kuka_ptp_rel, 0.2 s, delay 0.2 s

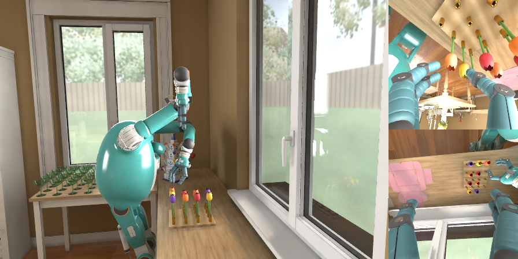R joints 127 9 77 101 55 116 -7, 288 -418 557, 0 0 -100, 0 100 0, 126, tips 0 -75 146, 12 74 147, -12 74 147. L joints 101 19 -88 96 -66 53 42, 255 -171 209, -36 -34 -87, 70 -71 -1, 45, tips 0 32 145, 12 -31 146, -12 -31 147. Torso joints 486. Base. Camera 216 -1606 656, 10 99 -10, 99 -11 -2

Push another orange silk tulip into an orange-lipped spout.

L: PTP_REL {A1 -0.87, A2 -2.20, A3 -1.65, A4 -0.40, A5 -1.90, A6 -2.12, A7 1.34}
L: GRIP(45.4)
